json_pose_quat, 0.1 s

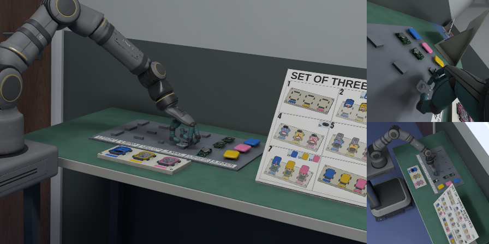R 476 -296 9, 0 0 -100, 1 -100 0, 14, tips 14 20 91, 14 57 92, 5 37 55. Base. Camera -993 -1041 503, 86 44 -25, 47 -88 6
{"arm": {"position": [0.476, -0.296, 0.009], "rotation": [0.000, 1.000, 0.004, 0.000], "gripper": 0.014, "thumb": [0.014, 0.020, 0.091], "index": [0.014, 0.057, 0.092], "middle": [0.005, 0.037, 0.055]}, "base": [0.000, 0.000, 0.000]}

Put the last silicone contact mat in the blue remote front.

{"arm": {"position": [0.476, -0.296, 0.011], "gripper": 0.000, "thumb": [0.014, 0.023, 0.089], "index": [0.014, 0.052, 0.090]}}
